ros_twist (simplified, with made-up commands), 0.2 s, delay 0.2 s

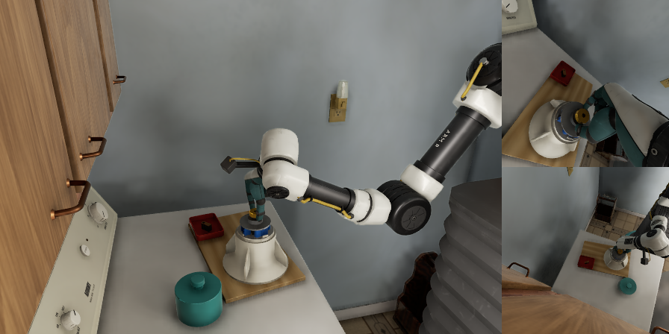R 479 -340 165, 0 0 -100, 5 -100 0, 20, tips 14 22 124, 15 71 125, 6 44 64, -10 42 57, -22 41 52. Base. Camera 693 428 634, -23 -88 -40, -97 26 0

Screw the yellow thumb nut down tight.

twist: {linear: {x: 0.000, y: 0.003, z: -0.001}, angular: {x: 0.00, y: -0.03, z: 1.86}}
gripper: {position: 0.023}
thumb: {thumb_x: 0.005, thumb_y: 0.001, thumb_z: 0.000}
index: {index_x: 0.000, index_y: 0.000, index_z: 0.000}
middle: {middle_x: 0.000, middle_y: 0.004, middle_z: 0.012}
ring: {ring_x: 0.000, ring_y: -0.001, ring_z: 0.011}
little: {little_x: 0.000, little_y: 0.000, little_z: 0.000}
cmd_vel: {linear: {x: 0.000, y: 0.000}, angular: {z: 0.00}}
